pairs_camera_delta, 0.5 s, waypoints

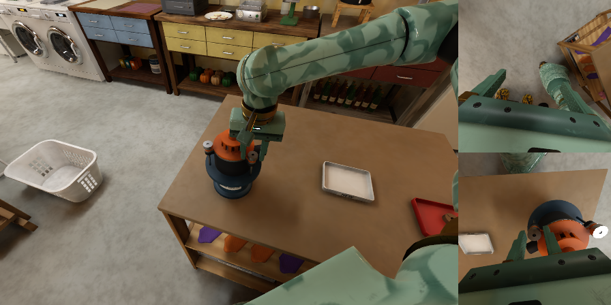R 59 5 494, 0 67 75, -99 -10 9, 34. L -508 76 221, 0 67 74, 92 -29 26, 110. Base. Head -23 48. Camera 573, 0 -67 -74

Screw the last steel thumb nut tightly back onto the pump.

R: position x=+0 y=+0 z=+1 rotation rx=-0.1 ry=-33.6 rz=-37.5 | L: position x=+0 y=+0 z=+0 | base forward=+0 left=+0 turn_left=+0.0
